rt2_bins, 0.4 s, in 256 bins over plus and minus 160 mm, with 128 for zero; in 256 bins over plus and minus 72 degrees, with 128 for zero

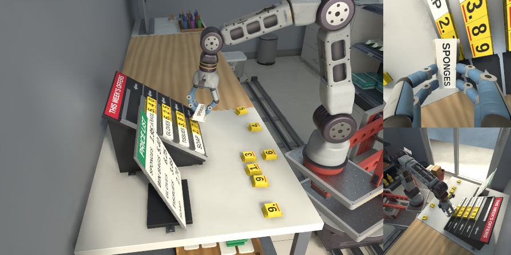R 761 -245 104, 14 -5 -99, 74 -66 14, 31, tips 19 -24 146, 18 23 146, -18 23 146, -18 -24 146. Base. Camera 1222 576 629, -38 -75 -55, -88 47 -4

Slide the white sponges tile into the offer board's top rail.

0 176 80 164 116 112 143 222 128 128 128 128 128 128 128 128 128 128 128 128 128 128 128
